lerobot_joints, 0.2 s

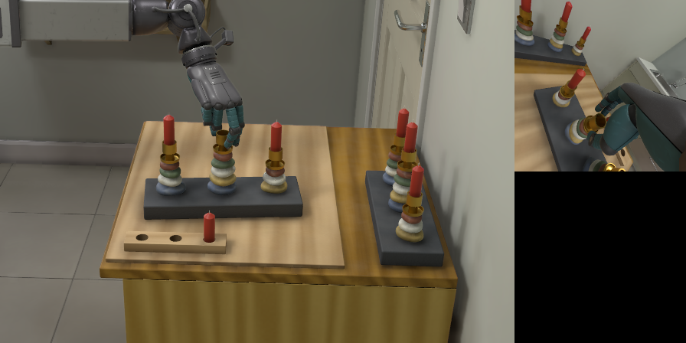R joints -3 87 171 -34 -73 70, 763 -50 960, -2 0 -100, 49 -87 -1, 39, tips 15 21 122, 23 74 123, 6 75 123, -8 29 72, -17 31 64. Torso joints 692. Base. Camera 639 -1483 1667, 12 87 -48, 99 -12 3
{"j1.pos": -3.4, "j2.pos": 87.3, "j3.pos": 171.3, "j4.pos": -34.4, "j5.pos": -73.5, "j6.pos": 70.0, "grip.pos": 41, "thumb_x.pos": 14.7, "thumb_y.pos": 21.1, "thumb_z.pos": 121.7, "index_x.pos": 23.2, "index_y.pos": 74.4, "index_z.pos": 122.7, "middle_x.pos": 6.5, "middle_y.pos": 75.1, "middle_z.pos": 122.6, "ring_x.pos": -8.3, "ring_y.pos": 29.0, "ring_z.pos": 72.4, "little_x.pos": -17.5, "little_y.pos": 30.9, "little_z.pos": 63.9, "t1.pos": 691.8, "forward.pos": 0.0, "left.pos": 0.0, "turn_left.pos": 0.0}

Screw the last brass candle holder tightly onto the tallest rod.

{"j1.pos": -0.5, "j2.pos": 87.2, "j3.pos": 138.1, "j4.pos": -25.7, "j5.pos": -59.7, "j6.pos": 45.9, "grip.pos": 41, "thumb_x.pos": 14.9, "thumb_y.pos": 20.8, "thumb_z.pos": 121.7, "index_x.pos": 23.2, "index_y.pos": 73.4, "index_z.pos": 123.1, "middle_x.pos": 6.5, "middle_y.pos": 74.9, "middle_z.pos": 122.4, "ring_x.pos": -8.3, "ring_y.pos": 30.0, "ring_z.pos": 75.4, "little_x.pos": -17.4, "little_y.pos": 31.7, "little_z.pos": 67.2, "t1.pos": 691.8, "forward.pos": -0.1, "left.pos": 0.0, "turn_left.pos": 0.0}
